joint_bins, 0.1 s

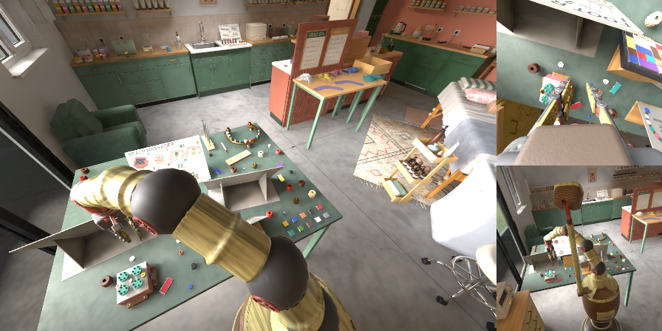R joints -43 29 23 70 0 57 20, 539 467 222, 0 0 -100, 39 -92 0, 32. Torso joints 277. Base. Camera 52 165 949, 64 -29 -72, -41 -91 1

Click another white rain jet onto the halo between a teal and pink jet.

125 135 127 122 127 129 118 62 128 128 128 128
